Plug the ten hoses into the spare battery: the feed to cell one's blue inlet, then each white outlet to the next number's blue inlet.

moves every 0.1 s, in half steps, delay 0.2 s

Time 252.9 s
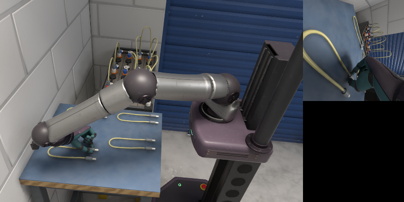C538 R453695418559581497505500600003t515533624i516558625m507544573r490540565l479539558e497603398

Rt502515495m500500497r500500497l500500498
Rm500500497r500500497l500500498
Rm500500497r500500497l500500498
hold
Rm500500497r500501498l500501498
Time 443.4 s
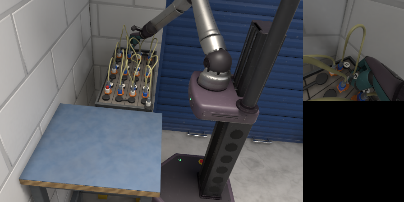C538 R478683619470595495453490588002t516535624i516559625m507545562r490543556l478542551e554576554

hold
hold
hold
R501504498t499512496i503486495
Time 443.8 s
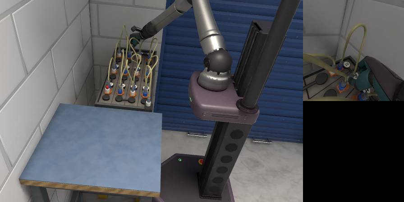C538 R478684619470595495454490588002t517535624i516559625m507545562r490543556l478542551e555577555

R503496500497500498500t500504499i501495499
R503490500492500497500t500499500i500501500
R500476503489500494500t500497500i499503500e415476443
R499468504486500495500e407478437
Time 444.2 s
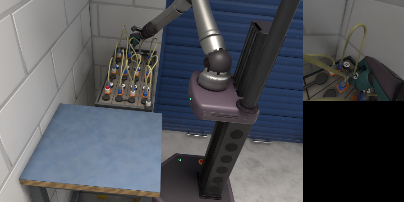C538 R478684619470595495453490588002t517535624i516560625m507545562r490543556l478542551e554577555

R499460504488500493500e413482439
R499466502e441490458
Re468494476
Rt499499500i500501500m500499505r500498504l500498504
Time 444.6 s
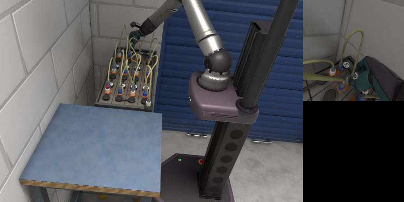C538 R478680620474596488453498588007t517532624i515563625m507545562r490543556l478542551e542574547

Rt499498501m500499504r500499504l500499503
Rm500499508r500498507l501498506
Rt499499500m500500505
Rt499506500i500495500m499500507r500499506l501499505
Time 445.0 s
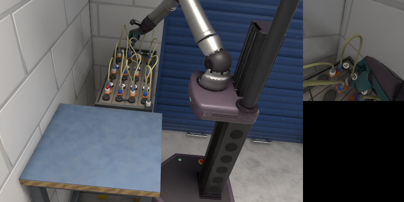C538 R478678620474596487453500588008t516531624i516564625m507544566r490541559l478540554e538573544

Rl500500503
Ri500494500
R501500498t500505500i501494500m500500501
Rt500505500i501494500
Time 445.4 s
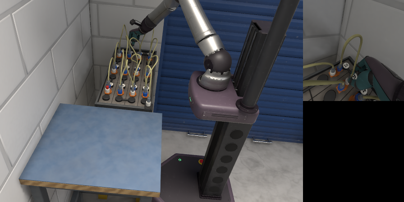C538 R478678620475596487453500588001t515535625i516560626m506544574r490540566l479539559e538573544

Rt500505500i501494500
Rt500501499i501493499
Ri501492498
Rt500509497i501492497r500500499
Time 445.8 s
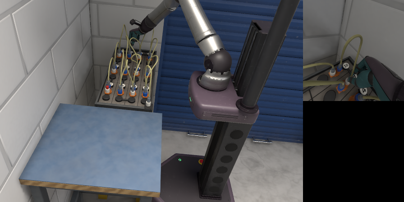C538 R477678620474596487453500588000t515537625i516556627m506544574r490540566l479539560e538573544

R502500497t500514497i501491497m500500498r500500498l500500498
Rm500500497r500500497
Rm500500497l500500497
Rm500500497r500501498
